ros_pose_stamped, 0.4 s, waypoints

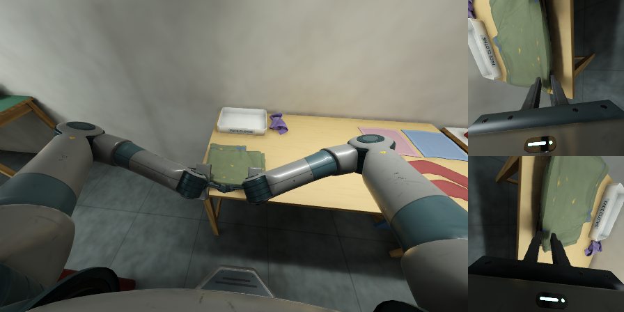R 516 -38 870, 59 -1 -81, 81 -1 59, 25. L 519 148 869, 59 -1 -80, -80 1 -59, 26. Base. Head 5 48. Camera 135 8 1471, 66 6 -75, 9 -100 0
right_pose: {position: {x: 0.5163, y: -0.0380, z: 0.8700}, orientation: {x: 0.678, y: 0.667, z: 0.218, w: 0.220}}
right_gripper: {position: 0.0251}
left_pose: {position: {x: 0.5187, y: 0.1479, z: 0.8686}, orientation: {x: -0.666, y: 0.677, z: -0.225, w: 0.218}}
left_gripper: {position: 0.0257}
base: {forward: 0.0000, left: 0.0000, turn_left: 0.000}
head: {pan: 0.089, tilt: 0.838}

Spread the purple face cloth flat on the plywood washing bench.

right_pose: {position: {x: 0.4946, y: -0.0380, z: 0.9474}, orientation: {x: 0.711, y: 0.699, z: 0.052, w: 0.053}}
right_gripper: {position: 0.0382}
left_pose: {position: {x: 0.4968, y: 0.1483, z: 0.9462}, orientation: {x: -0.701, y: 0.709, z: -0.051, w: 0.050}}
left_gripper: {position: 0.0387}
base: {forward: 0.0000, left: 0.0001, turn_left: 0.000}
